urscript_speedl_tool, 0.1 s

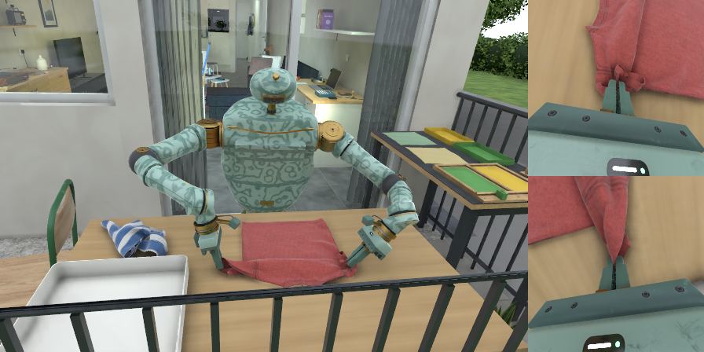R -106 657 759, 26 96 -7, 3 -8 -100, 3. L 294 654 783, -63 77 -11, -8 8 99, 4. Base. Camera 1461, 2 43 90, 100 -4 0

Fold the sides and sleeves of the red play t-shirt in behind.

speedl(in_tool([0.000, 0.000, 0.000, 0.00, 0.00, 0.00]), a=5) # right
rq_move(243) # right
speedl(in_tool([0.000, 0.000, 0.000, 0.00, 0.00, 0.00]), a=5) # left
rq_move(255) # left
set_base([0.000, 0.000, 0.00])
